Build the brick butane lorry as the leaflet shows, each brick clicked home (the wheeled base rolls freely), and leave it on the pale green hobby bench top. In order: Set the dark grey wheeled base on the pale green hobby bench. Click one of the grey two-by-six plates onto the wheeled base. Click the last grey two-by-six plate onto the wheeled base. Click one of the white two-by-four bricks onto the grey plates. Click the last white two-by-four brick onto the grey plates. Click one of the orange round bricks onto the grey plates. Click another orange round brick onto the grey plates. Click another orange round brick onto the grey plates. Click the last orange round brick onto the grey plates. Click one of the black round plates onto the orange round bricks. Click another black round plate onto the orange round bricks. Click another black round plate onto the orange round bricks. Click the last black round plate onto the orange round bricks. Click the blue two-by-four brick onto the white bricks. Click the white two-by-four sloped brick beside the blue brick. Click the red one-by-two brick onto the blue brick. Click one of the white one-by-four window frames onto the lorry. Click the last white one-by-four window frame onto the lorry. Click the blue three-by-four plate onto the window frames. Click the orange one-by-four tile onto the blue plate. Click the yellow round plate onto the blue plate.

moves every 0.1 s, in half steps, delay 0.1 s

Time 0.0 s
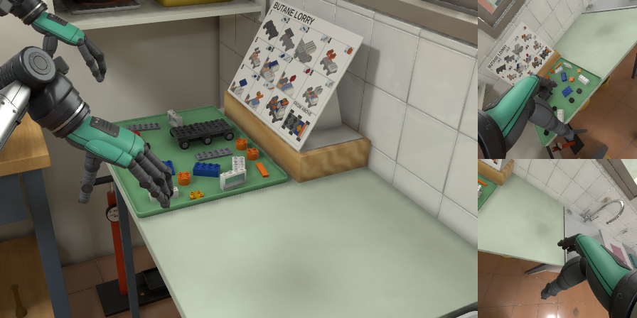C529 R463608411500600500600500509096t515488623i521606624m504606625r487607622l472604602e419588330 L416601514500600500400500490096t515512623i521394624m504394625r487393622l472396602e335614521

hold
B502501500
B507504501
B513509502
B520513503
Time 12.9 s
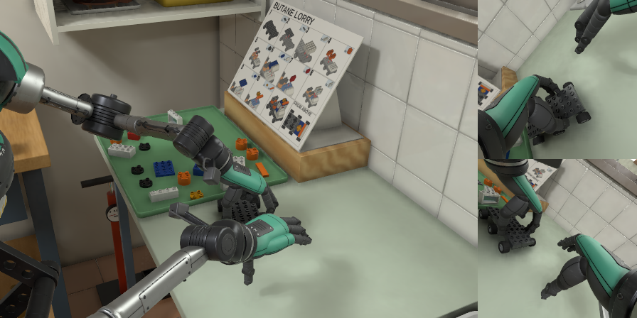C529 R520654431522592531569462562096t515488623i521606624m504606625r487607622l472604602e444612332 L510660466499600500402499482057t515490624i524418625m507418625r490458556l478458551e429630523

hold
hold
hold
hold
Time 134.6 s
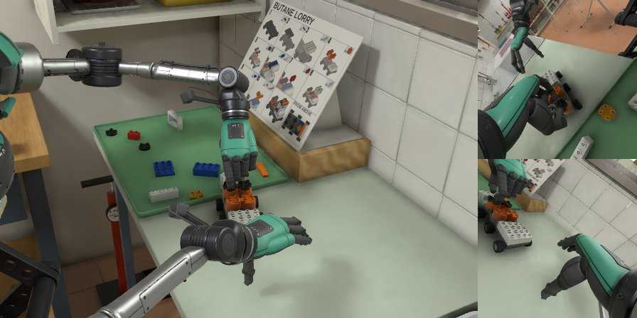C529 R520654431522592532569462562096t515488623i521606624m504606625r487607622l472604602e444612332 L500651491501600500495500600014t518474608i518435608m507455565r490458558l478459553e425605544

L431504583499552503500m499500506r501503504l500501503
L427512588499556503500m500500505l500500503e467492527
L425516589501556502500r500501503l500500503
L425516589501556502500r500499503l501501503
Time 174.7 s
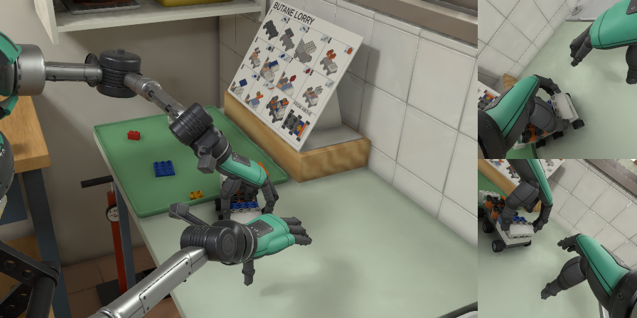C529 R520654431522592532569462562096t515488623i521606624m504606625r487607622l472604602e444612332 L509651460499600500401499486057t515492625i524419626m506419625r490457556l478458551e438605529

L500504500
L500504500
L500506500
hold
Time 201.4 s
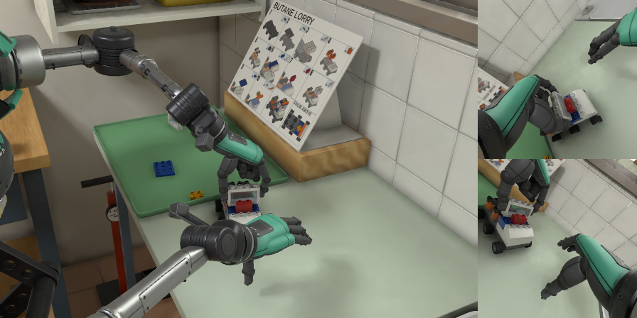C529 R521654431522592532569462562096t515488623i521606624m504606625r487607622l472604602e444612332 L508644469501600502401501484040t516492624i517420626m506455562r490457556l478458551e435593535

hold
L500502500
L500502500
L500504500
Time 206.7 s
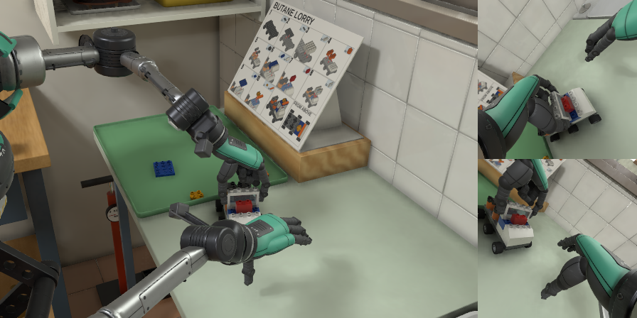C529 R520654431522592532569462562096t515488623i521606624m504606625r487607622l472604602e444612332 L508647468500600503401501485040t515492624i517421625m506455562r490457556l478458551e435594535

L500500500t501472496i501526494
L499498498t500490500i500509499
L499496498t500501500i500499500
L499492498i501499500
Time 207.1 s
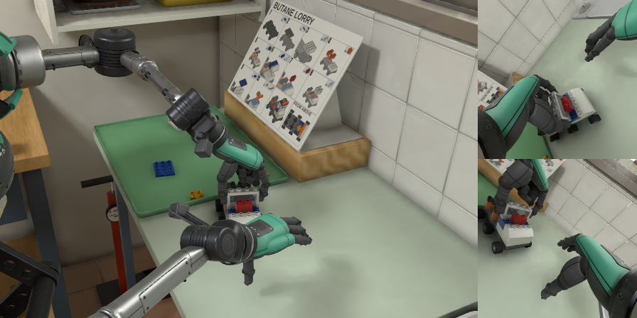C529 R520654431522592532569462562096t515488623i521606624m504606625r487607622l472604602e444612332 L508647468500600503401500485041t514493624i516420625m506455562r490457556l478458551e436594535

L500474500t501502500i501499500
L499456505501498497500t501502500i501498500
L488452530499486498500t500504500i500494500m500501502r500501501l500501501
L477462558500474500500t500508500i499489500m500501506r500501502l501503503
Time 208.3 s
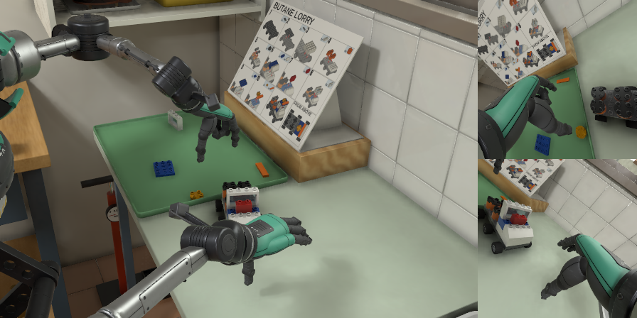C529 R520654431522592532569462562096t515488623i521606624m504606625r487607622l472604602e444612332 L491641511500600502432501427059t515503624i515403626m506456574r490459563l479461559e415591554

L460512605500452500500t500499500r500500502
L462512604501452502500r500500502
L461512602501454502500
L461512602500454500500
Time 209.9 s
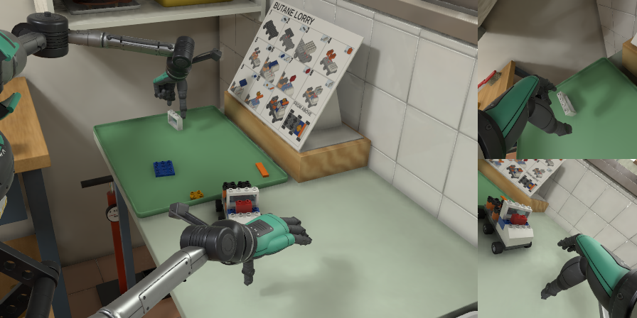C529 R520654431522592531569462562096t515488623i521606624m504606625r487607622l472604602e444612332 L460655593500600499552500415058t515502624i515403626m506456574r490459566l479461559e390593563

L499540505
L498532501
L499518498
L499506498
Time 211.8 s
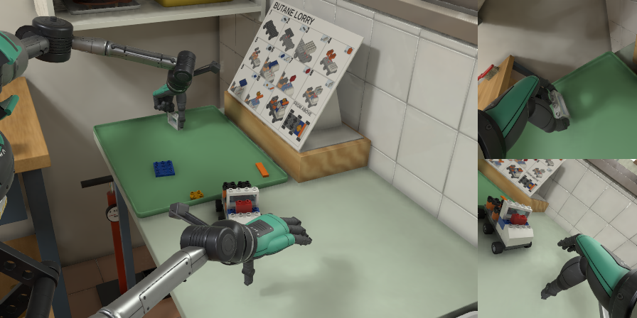C529 R520654431522592532569462562096t515488623i521606624m504606625r487607622l472604602e444612332 L460663594500600500555500416039t515489625i515415626m506456574r490459565l479461559e391595562

L500500500m500500497r500500497
Lt503465491i504535492m500500497r500500497l501499498
L502496499i504535492m500500497l501499498
L503480493500504500500t503465492m500500497r500500497l501499498
L505464481500508500500m500500497r500500497l500500498
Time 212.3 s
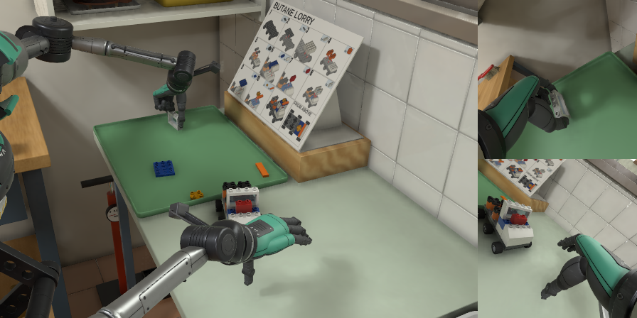C529 R520654431522592531569462562096t515488623i521606624m504606625r487607622l472604602e444612332 L460662594500600500554500416037t515488624i516416626m506456569r490459561l479460555e391595562

L515460451500520500500
L527464424500532500500m500500497r499499497l500500498e494488501
L534470405500540500500e504488500
L536474397498544501500
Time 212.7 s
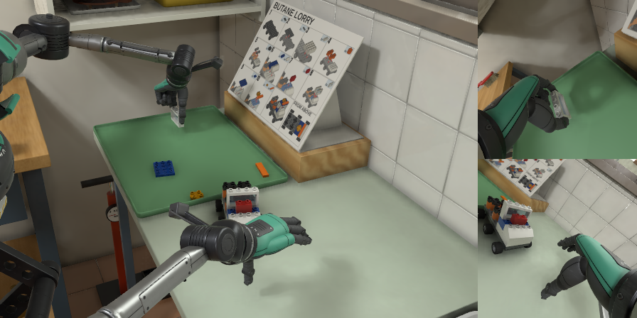C529 R520654431522592531569462562096t515488623i521606624m504606625r487607622l472604602e444612332 L463655585500600500542500409037t515488624i516416626m507456566r490459558l479460553e390594563

L537478394498546501500m500499498r500499499l500499499
L537478394499544498500
L537478394499544498500
L537478394498546501500t504465491r500498499
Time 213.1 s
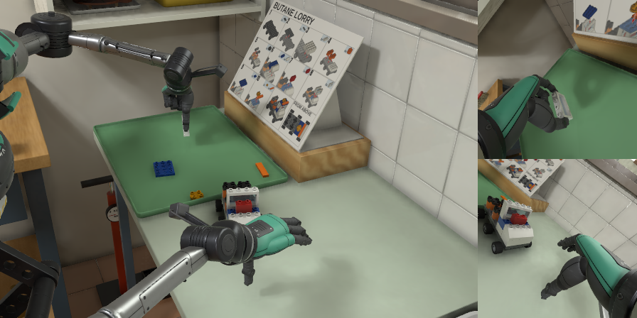C529 R520654431522592531569462562096t515488623i521606624m504606625r487607622l472604602e444612332 L471650563500600500512500401037t515488624i516416626m507455563r490458556l478459552e393593562

L537478394498546501500e536496490
L537478394498544501500e541494487
L537478394498544501500e545494485
L537478394499546498500e547496481
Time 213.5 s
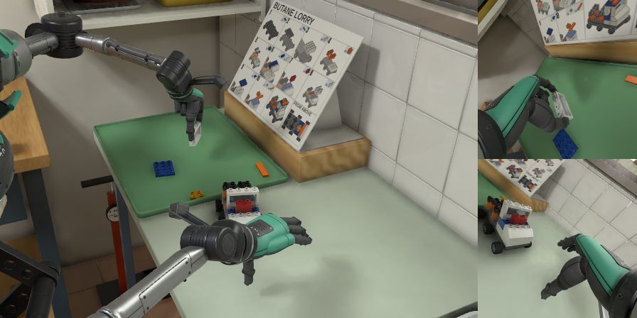C529 R520654431522592531569462562096t515488623i521606624m504606625r487607622l472604602e444612332 L479646541500600500479500402037t516488624i516416626m507455563r490457556l478458551e400592560

L535478395499546498500e549496478
L538476396499544498500e549494478
L538476396498544501500e554494473
L535478395498546501500e553494468
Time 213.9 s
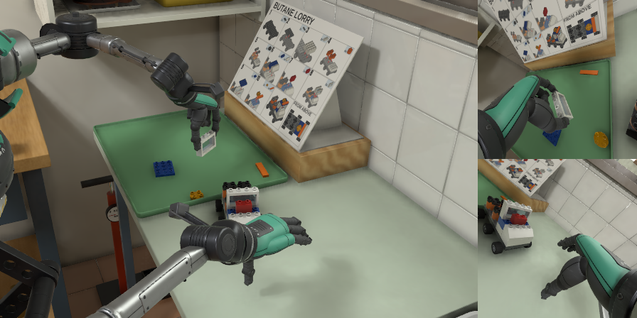C529 R520654431522592531569462562096t515488623i521606624m504606625r487607622l472604602e444612332 L488641516500600500445500416037t516488624i516416626m507455563r490457556l478458551e414591554

L537476394497546499500e553492464
L535478395499544498500e552492462
L535478395500544500500e551492460
L535478395500546500500e549492457
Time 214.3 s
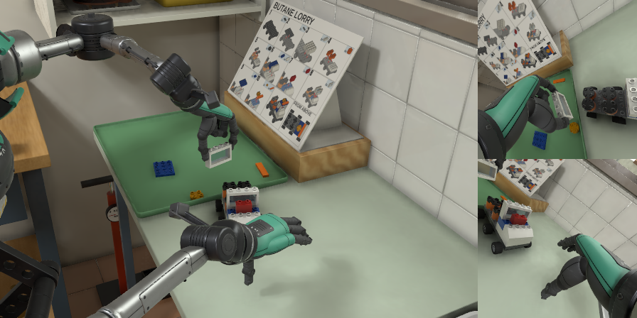C529 R520654431522592531569462562096t515488623i521606624m504606625r487607622l472604602e444612332 L495636494500600500421499439037t516488624i516416626m507455563r490457556l478458551e425589546

L536478397497546499500e547492453
L535482395497544499500e544494453
L535492395499544498500e544500448
L535506402499542498500e539506449
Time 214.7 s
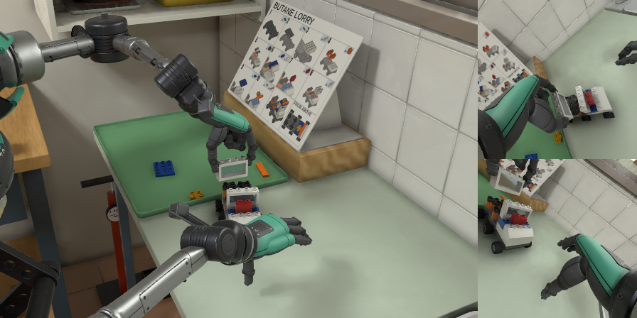C529 R520654431522592531569462562096t515488623i521606624m504606625r487607622l472604602e444612332 L502633475499600499407499464037t516488624i516416626m507455563r490457556l478458551e433588538

L525532429500530500500e527516463
L513550460500518500500e514522477
L505552485499508498500
L502540499
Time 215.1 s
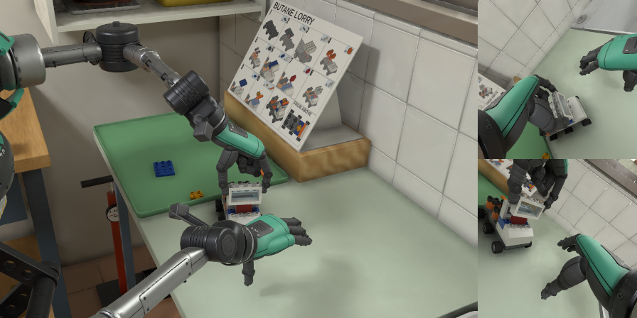C529 R521654431522592532569462562096t515488623i521606624m504606625r487607622l472604602e444612332 L508639459499600500401499487037t516488624i516416626m507455563r490457556l478458551e439592530

L498528501
L498514501
hold
hold
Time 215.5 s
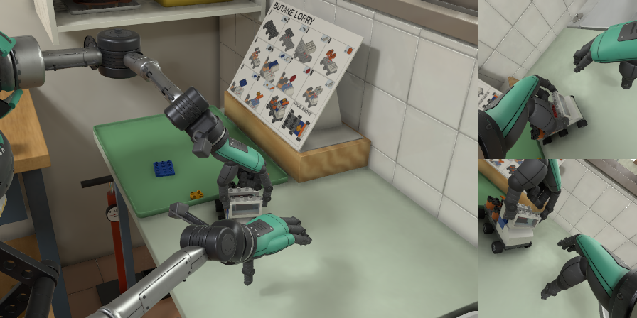C529 R520654431522592532569462562096t515488623i521606624m504606625r487607622l472604602e444612332 L508643459500600500401500487037t516488624i516416625m507455563r490457556l478458551e439593530

hold
hold
L501504502
L499502503
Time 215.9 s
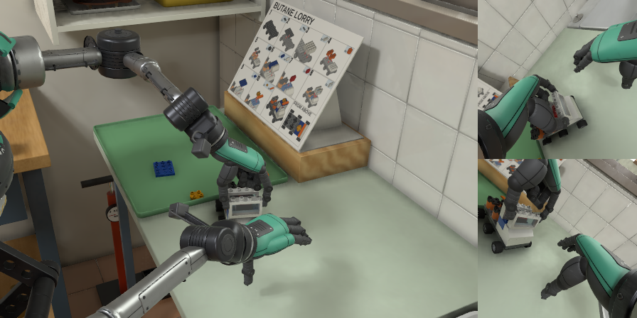C529 R520654431522592532569462562096t515488623i521606624m504606625r487607622l472604602e444612332 L508643459500600500401500487038t516488624i516416625m507455563r490457556l478458551e439593530

L500502507497500502500
L498502513494500501500
L498504513
hold
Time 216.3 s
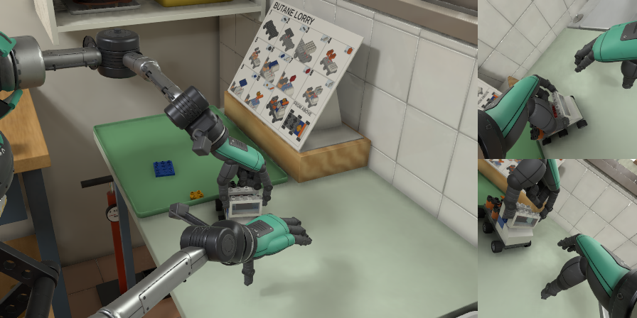C529 R520654431522592532569462562096t515488623i521606624m504606625r487607622l472604602e444612332 L508643460500600497401500487038t516488624i516416625m507455563r490457556l478458551e438594532

hold
L498506501
L498510501
L499512503
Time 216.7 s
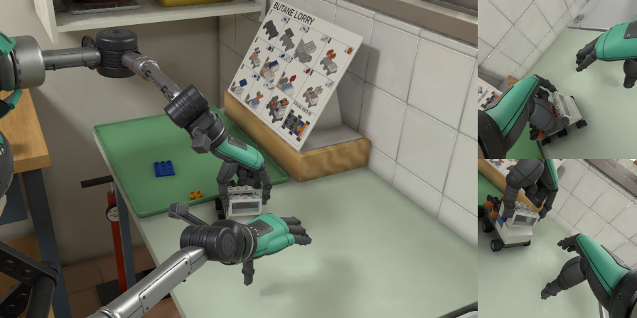C529 R520654431522592532569462562096t515488623i521606624m504606625r487607622l472604602e444612332 L508643461500600497401500487038t516488624i516416625m507455563r490457556l478458551e438594532

hold
Lt504465492
hold
hold
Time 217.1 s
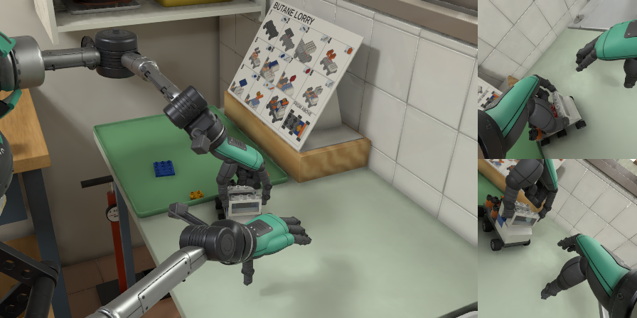C529 R520654431522592532569462562096t515488623i521606624m504606625r487607622l472604602e444612332 L508644461501600497401500487038t516488624i516417625m507455563r490457556l478458551e437594532

hold
L498502501
L500496500
L500496500
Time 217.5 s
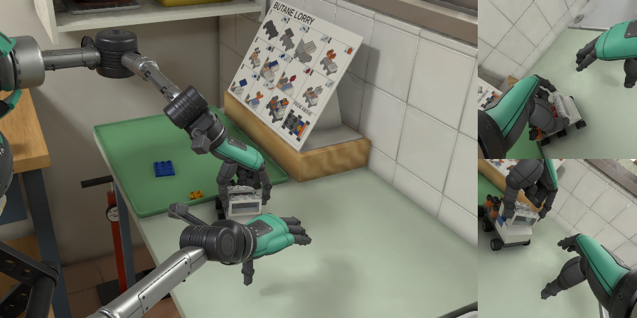C529 R520654431522592532569462562096t515488623i521606624m504606625r487607622l472604602e444612332 L508643461500600497401500487038t516488624i516417625m507455563r490457556l478458551e438594532

hold
L498498501500500500500
hold
hold
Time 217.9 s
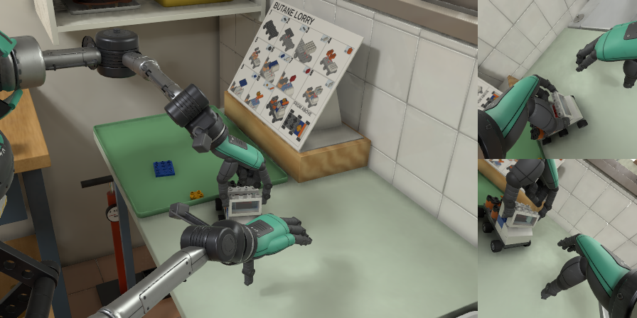C529 R520654431522592532569462562096t515488623i521606624m504606625r487607622l472604602e444612332 L508643461500600497401499487038t517489624i516417625m507455563r490457556l478458551e438594532

L500500500
L500502500501500502500
L500502500508502502500
L500502500513502502500
L499502503510502501500
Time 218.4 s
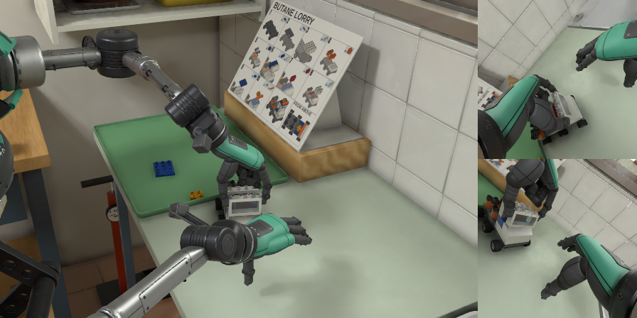C529 R520654431522592531569462562096t515488623i521606624m504606625r487607622l472604602e444612332 L508643461499600501401499488038t517489624i516417625m507455563r490457556l478458551e439593530

L499502505
hold
L498502504
L499502503500500500500
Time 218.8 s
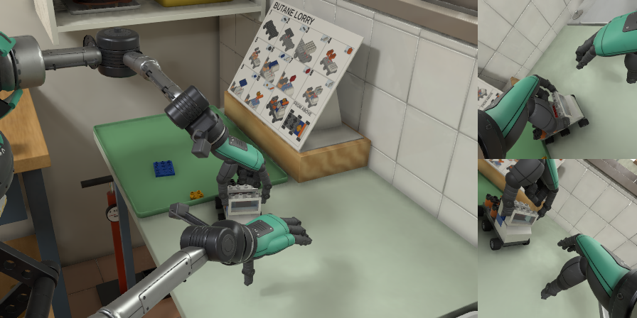C529 R520654431522592531569462562096t515488623i521606624m504606625r487607622l472604602e444612332 L507643462499600504401499488038t517488624i516417625m507455563r490457556l478458551e439593531

L500504500
L500508500t501464492
L500510500
hold
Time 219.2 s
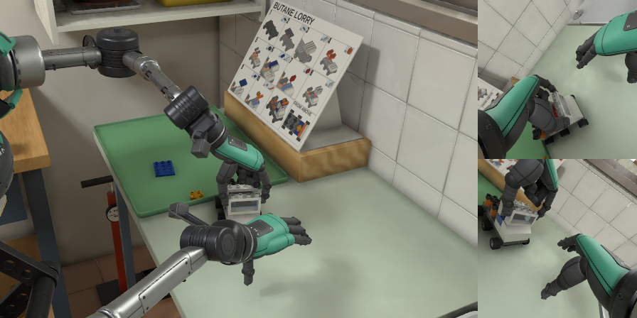C529 R520654431522592532569462562096t515488623i521606624m504606625r487607622l472604602e444612332 L507644462499600504401500489038t516489624i516417625m507455563r490457556l478458551e438593531

hold
hold
hold
L500500500
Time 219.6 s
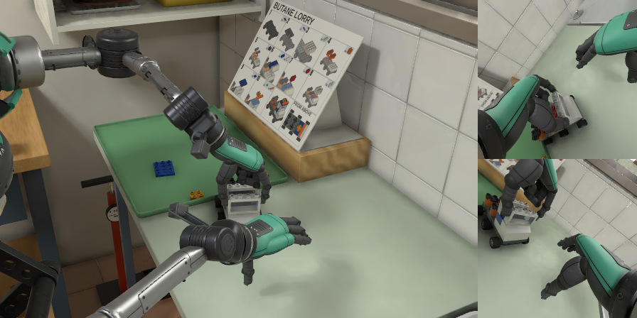C529 R520654431522592532569462562096t515488623i521606624m504606625r487607622l472604602e444612332 L507644462500600504401500488038t515489624i516417625m507455563r490457556l478458551e438593531

L501494502
hold
hold
hold
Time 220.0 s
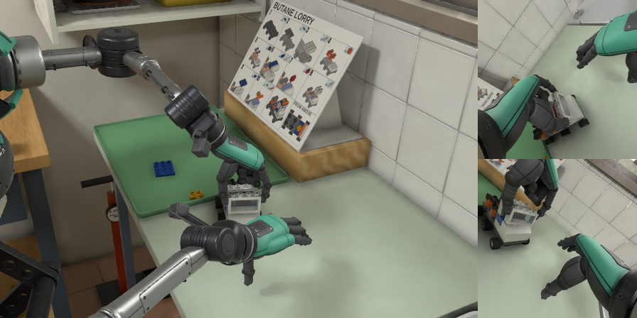C529 R521654431522592532569462562096t515488623i521606624m504606625r487607622l472604602e444612332 L508643462499600504401499488038t515489624i516417625m507455563r490457556l478458551e438593531

hold
L501500502
L500502507498498501500
L499502510497496499500e497494507
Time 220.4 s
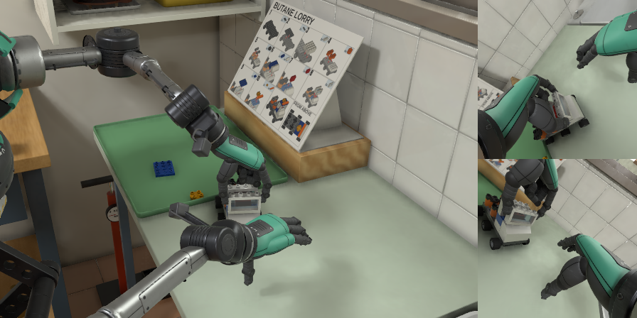C529 R520654431522592532569462562096t515488623i521606624m504606625r487607622l472604602e444612332 L508643463499600503401499488038t515489624i516417625m507455563r490457556l478458551e438593531

L498502508499496498500
hold
L499502503
L500504500t504464492i502534493
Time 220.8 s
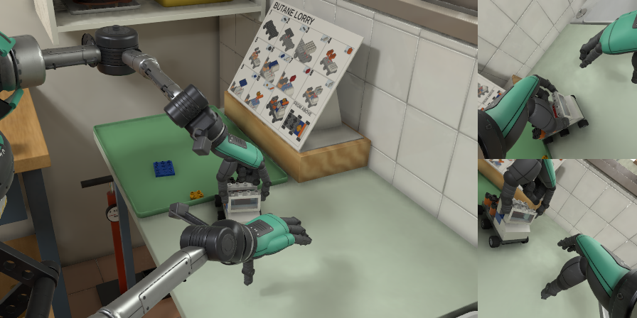C529 R520654431522592532569462562096t515488623i521606624m504606625r487607622l472604602e444612332 L507643464500600503401500486038t515489624i516417625m507455563r490457556l478458551e438592532

L500506500
L500508500
hold
hold
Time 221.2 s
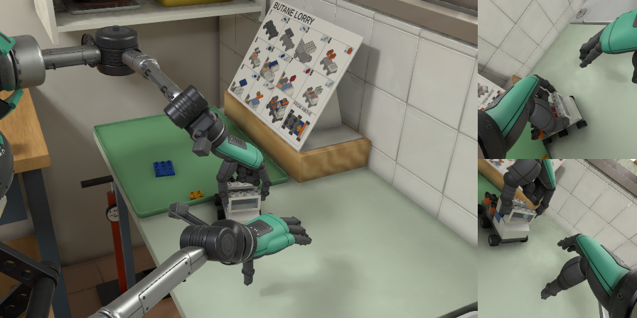C529 R520654431522592532569462562096t515488623i521606624m504606625r487607622l472604602e444612332 L507644464500600503401500486038t516489624i514417625m507455563r490457556l478458551e438593532

hold
L498500501
L499496503
L501496502
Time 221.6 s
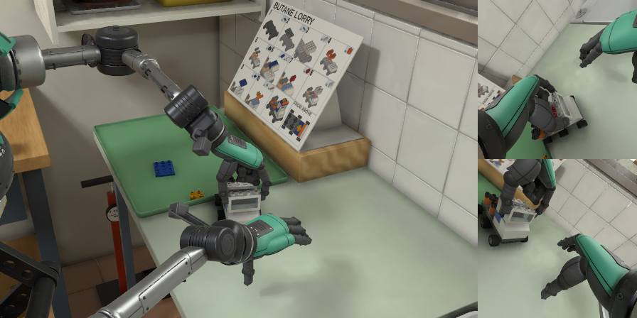C529 R520654431522592532569462562096t515488623i521606624m504606625r487607622l472604602e444612332 L507643464499600503401500486038t517488624i513417625m507455563r490457556l478458551e438592532

Lt501464492
hold
hold
L500500500
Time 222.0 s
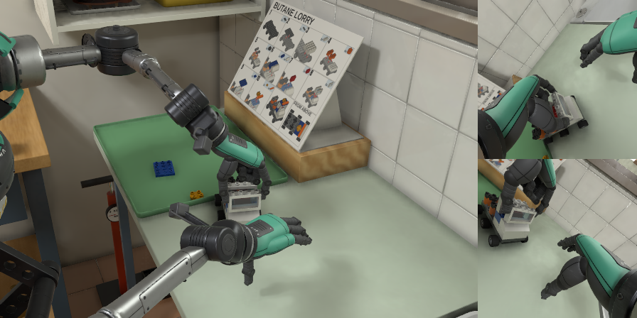C529 R520654431522592532569462562096t515488623i521606624m504606625r487607622l472604602e444612332 L508643464499600503401500486038t516488624i513417625m507455563r490457556l478458551e438592532

L499502503499500503500
L499502505499506503500
L498502508500512500500t500465492
L498502508500510500500
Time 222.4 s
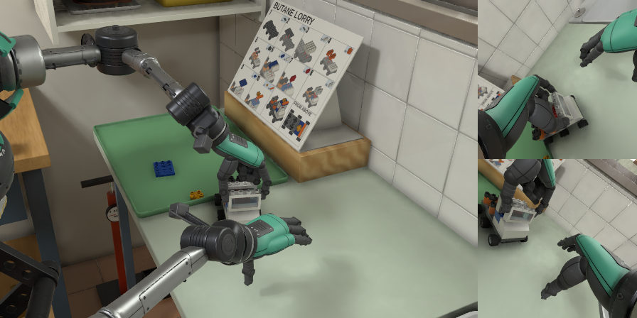C529 R520654431522592532569462562096t515488623i521606624m504606625r487607622l472604602e444612332 L507643465498600503401499489038t516488624i513417625m507455563r490457556l478458551e437592533

L497502507
L499502505
L498502504
L499504503
